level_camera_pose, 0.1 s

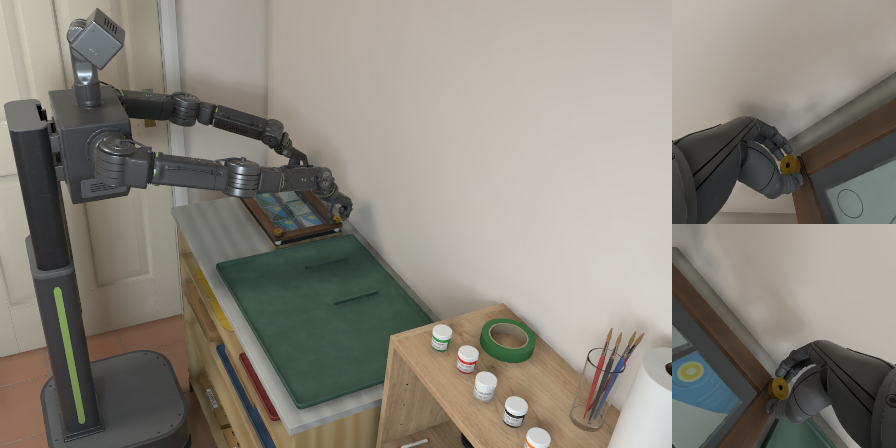R 67 1102 1836, 0 100 0, 80 0 60, 29, tips 12 18 104, 21 59 105, 6 60 105, -8 33 52, -18 33 46. L -72 1101 2114, 0 100 -1, -80 0 -60, 25, tips 15 -20 104, 20 -58 105, 4 -58 105, -8 -34 51, -18 -34 46. Base. Camera 2000, 3 52 85, 100 -6 0
R517776709500600500580500560029t500500500i500500500m500500500r500500500l500500500 L482775778500600499420500440025t500500500i500500500m500500500r500500500l500500500 B500500500

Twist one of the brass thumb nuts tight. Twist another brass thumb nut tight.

R517776709500600500580500560030t501499500i499501500m500501500r500501502 L482775778500600500420500440025t500499500l500501500
